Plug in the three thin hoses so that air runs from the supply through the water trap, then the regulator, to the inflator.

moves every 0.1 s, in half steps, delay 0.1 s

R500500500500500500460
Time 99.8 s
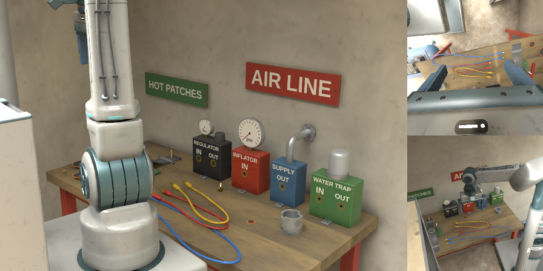C518 R434555548500600499438501578110e458491464

R505506504500498500460
R511518514502492499460
R525536532502484496461
R538556547504476495500
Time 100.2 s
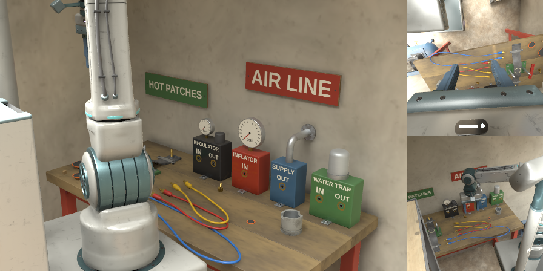C518 R435557550501600500435500576047e457491464

R547572560504470495500
R552578564507466496500
R554580568507464496500
R554580568507464496500
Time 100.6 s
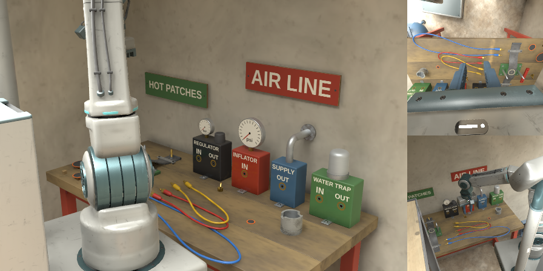C518 R444571561503600503421501561032e455493474

R552580569507464496500
R552580569508464497500
R551580567510464496500
R551580567510466496500
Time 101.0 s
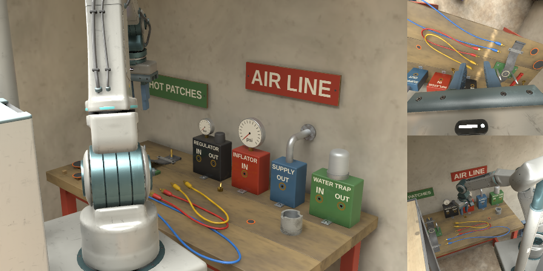C518 R457590578504599510406500535032e454497489

R552580569509466499500
R552580569509464499500
R552580569509464499500
R549578568509464499500
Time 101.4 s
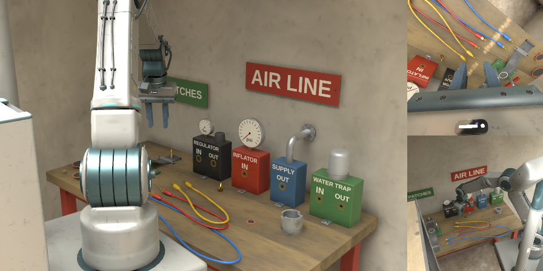C518 R468608592502599516400500509032e458505505

R549580568510464501500
R548582566510464501500
R544586562510464501500
R539590558508464502500
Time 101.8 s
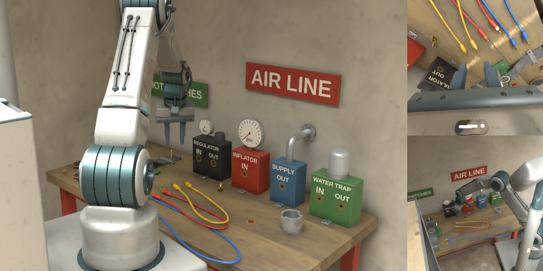C518 R479626607496598522402500482032e469517520

R533594550508466502500
R527594540509466504500e556578545
R517578527507472503500e545564531
R508554514506482501500e533544519
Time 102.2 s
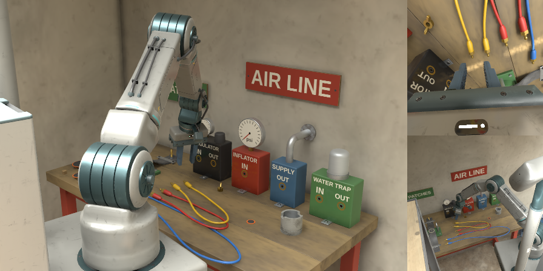C518 R486646616488596525409500458032e482533532

R503528508504490502500e517522508
Re507508503
R500500500500500500500
hold
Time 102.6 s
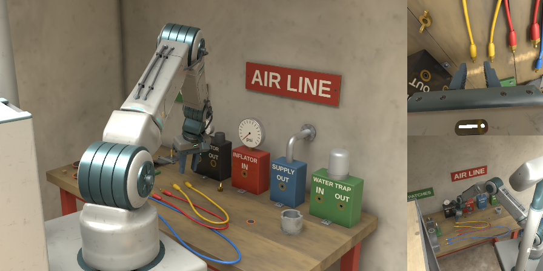C518 R486652618486596526412500452032e486540535

hold
hold
R500512500500500500497
R501526502499502498500
R502540503
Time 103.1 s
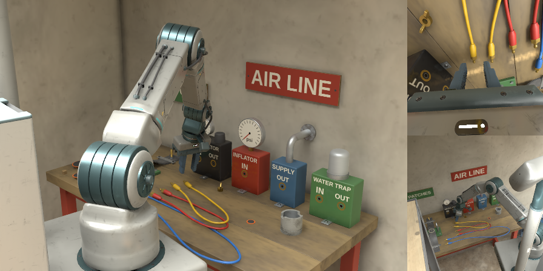C518 R486652617486596526412500452029e486540535

R502546503499502498500
R503542501497502499500
R501534502
R501526502
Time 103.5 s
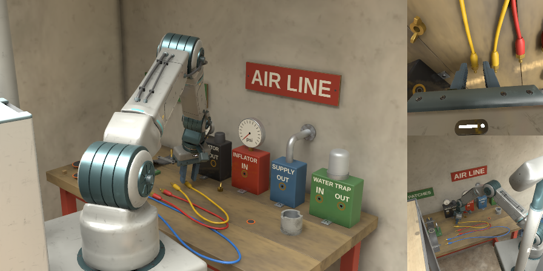C518 R487662618487596524411500454029e486546538

R502522499
R502512499
R500504500
R500504500500502500471
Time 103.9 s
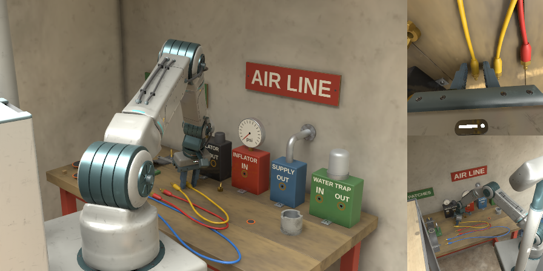C518 R487666618487596524411500454029e486549540

hold
hold
hold
hold
hold
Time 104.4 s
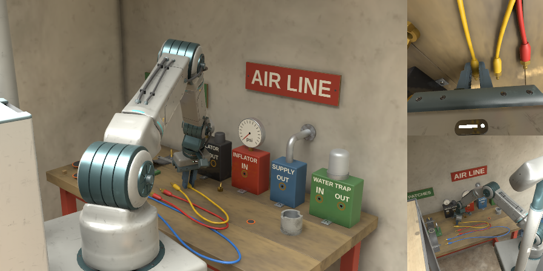C518 R487666618487596524411500454013e486549540

R500494488500494500500
R502482473499486498500
R506462449499478498500
R509448424500474500500
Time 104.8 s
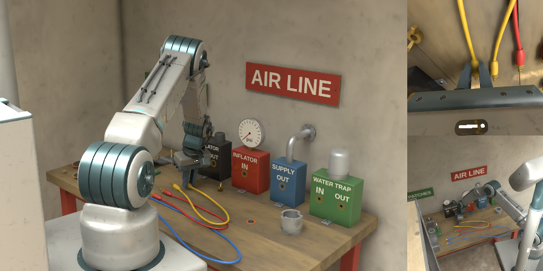C518 R487663614486596523414500448013e488547538

R521448409500476500500
R532456400497480499500
R540466397497486499500
R547472398498492501500
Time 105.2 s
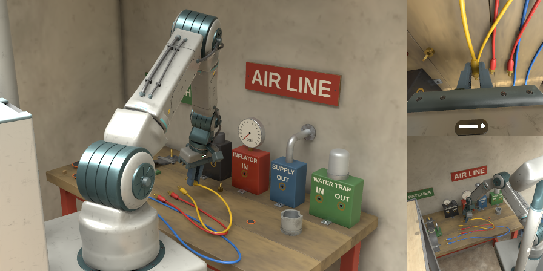C518 R492653594483596520424501435013e495532526

R554474401
R559478402
R569482410500506500500
R578484421500512500500
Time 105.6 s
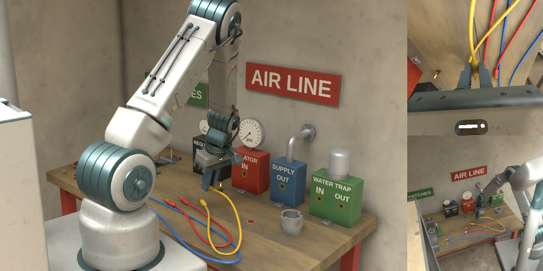C518 R504648573483596520425500434013e505522510

R589488431498516501500
R596492438498522501500
R603494446499526498500
R603496450499528498500e523500465
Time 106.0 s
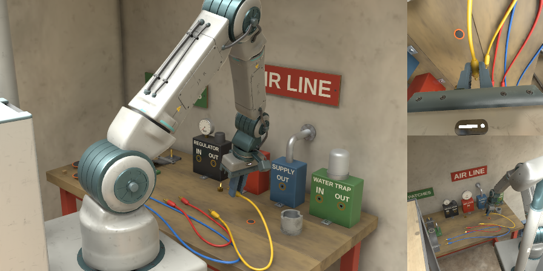C518 R524646559485596522416500445013e513519497

R603498457500534500500e522504475
R601502465500542500500e522508482
R590506477500550500500
R575510489500554500500
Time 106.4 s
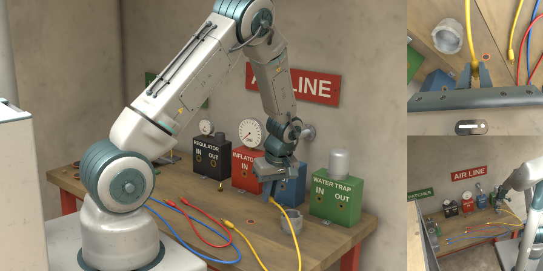C518 R545646550492596525404500470013e518519490

R563510499499554498500
R554512504499554498500
R549512510500554500500
R544512510500554500500
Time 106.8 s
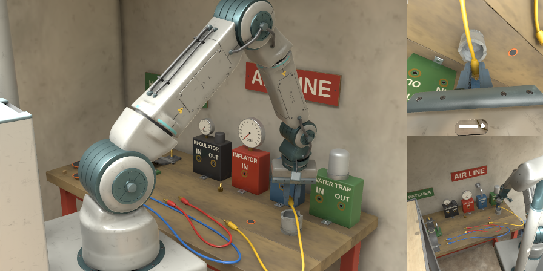C518 R559648550503597526401500511013e519522494

R542512511500552500500
R539514513502552499500
R536514513500552500500
R533512512500548500500
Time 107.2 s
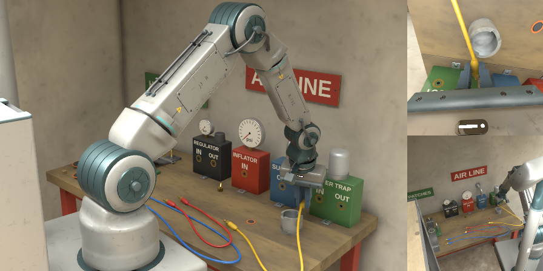C518 R568651552513596523413500549013e517526502

R524508509499534498500
R515504505499522498500
R507500503
hold
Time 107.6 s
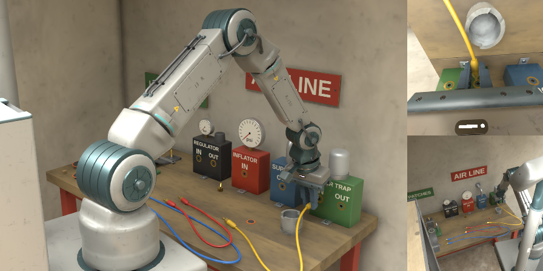C518 R572652554518596519426500567013e513529510

hold
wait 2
R503502508500502500500
R508504516
R510504520
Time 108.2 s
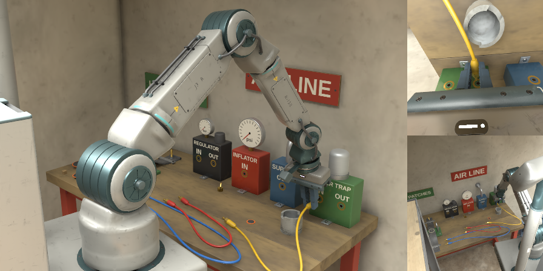C518 R573653555518596519427500568013e513530511

R512500516502500499500
R516500514
R517500516
R520500521503502498500
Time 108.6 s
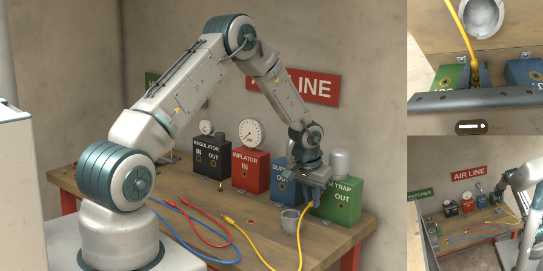C518 R575653558519596520427500568013e514532513

R522502524
R525500525504500495500
R527500528
R527500528506500494500
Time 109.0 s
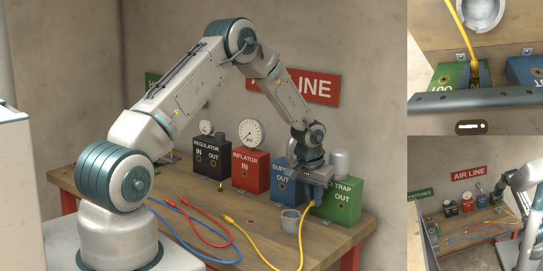C518 R577653560518596519427500569013e515535514

hold
hold
R531500530508500490500
R533500534510500489500
R534500535
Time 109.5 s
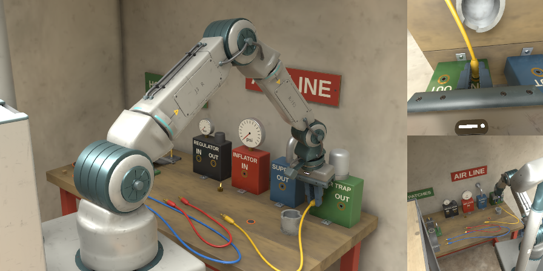C518 R577653560517597519427500569013e515535514

hold
hold
R526500526507500493500
R519500519504500495500
R521500522
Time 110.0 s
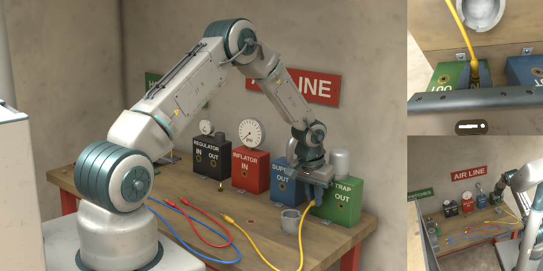C518 R577653560517597519427500568013e515535514

R526500526
hold
R527502528507500493500
hold
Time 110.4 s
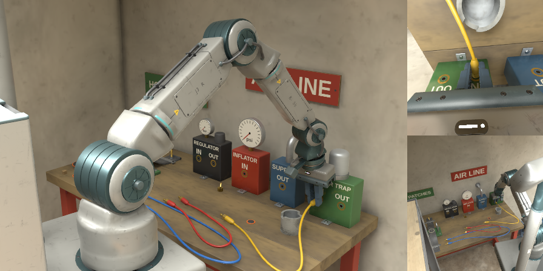C518 R577653560517597518427500568013e515536515

hold
R529502531510502489500
R533500534511502488500
R533500534
R533500534510500489500
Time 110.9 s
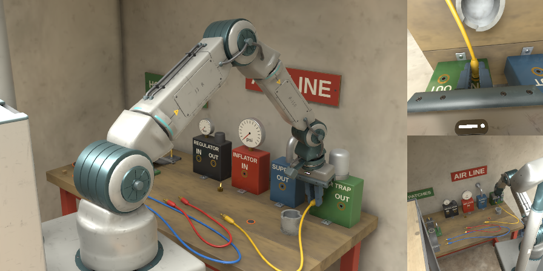C518 R577653560517597519427500569013e515536515

hold
hold
hold
R533498534508500490500
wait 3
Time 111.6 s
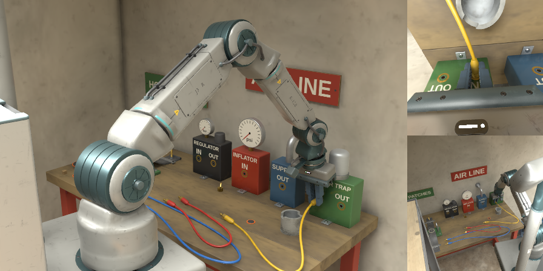C518 R577653561517597518427500568013e515536515

R518498517507500493500
R507500507504500495500
R501500502
R499502498
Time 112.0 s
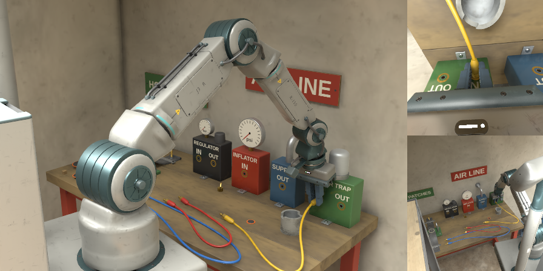C518 R577653561517597518427500568013e515535515

R498502497503500498500
hold
hold
R500500500500500500500 B500500500
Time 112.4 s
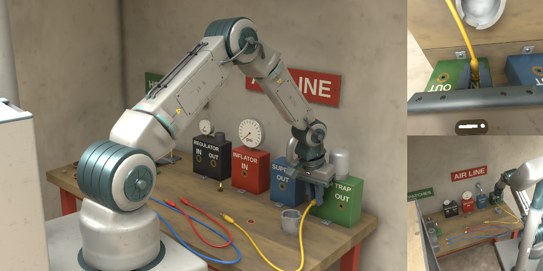C518 R577653561518597519427500568013e514534514

hold
hold
hold
R500500500500500500517
hold
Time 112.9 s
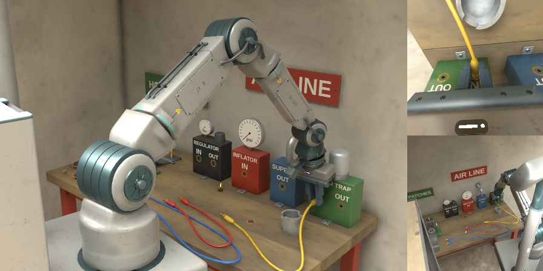C518 R577653561518597519427500568013e514535515

R500498500
R495488496502500499500
R490474492502498499500
R469458491502486499500
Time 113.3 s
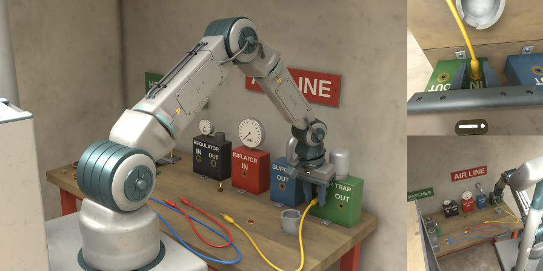C518 R577652561518596519427500568030e514534514

R444448493500470500500
R425460497500458500500
R417480500500450500500
R414494502500448500500
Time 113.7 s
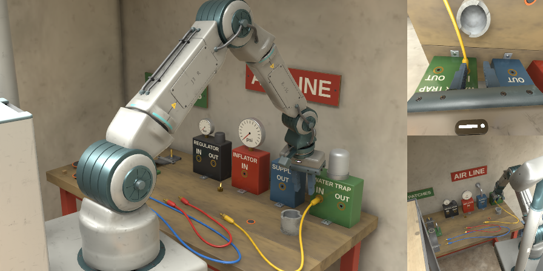C518 R566643559515596523415500553030e510523507

R414496502500448500500
R414496502502446499500
R414496502503446501500
R416502501501448502500
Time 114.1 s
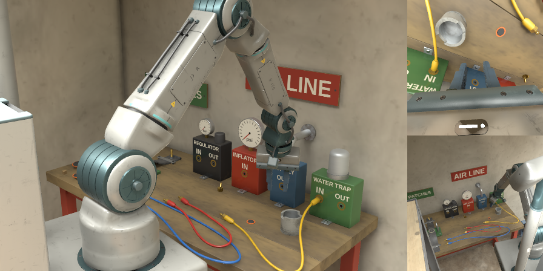C518 R548642560505596527401501516030e509517500

R417508500500448500500
R420516500500448500500
R426524499501448502500
R432534497501448502500
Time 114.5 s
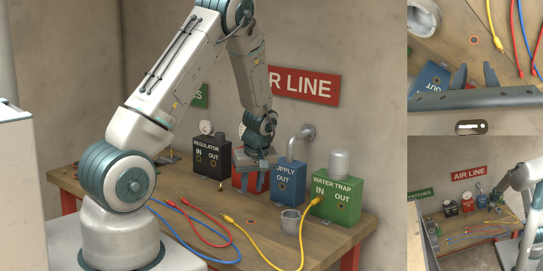C518 R530643560494596528403501476030e510516496

R441540496500452500500
R457534499500462500500
R471524499500476500500
R487514498500488500500
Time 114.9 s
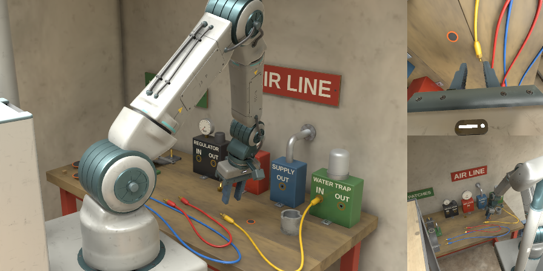C518 R517651559484596524417500444030e515520498

R494506499
hold
hold
R502510499502498503500
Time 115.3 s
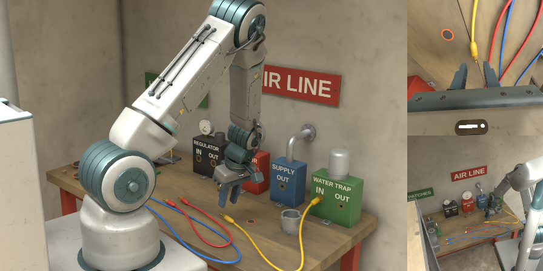C518 R515652559483596523420501440030e516522498

R503522498506496506500
R507534496507494507500
R504540495507492507500
R502538496506494506500
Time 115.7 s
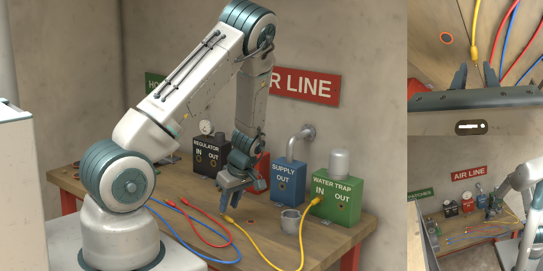C518 R516657558479594526422500438030e522527497

R502532499
R500528500
R498522501
R500512500
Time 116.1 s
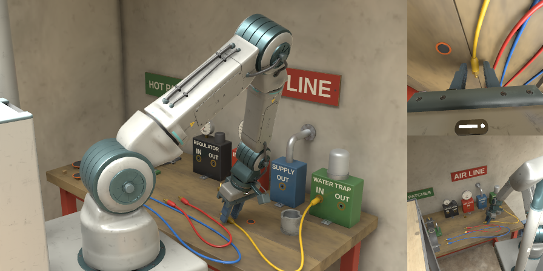C518 R516664558476593528423499436030e529534496

hold
hold
R502504499500500500470
hold
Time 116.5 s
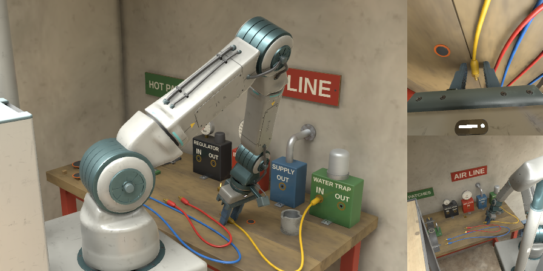C518 R516665558476593528423499436030e529535497

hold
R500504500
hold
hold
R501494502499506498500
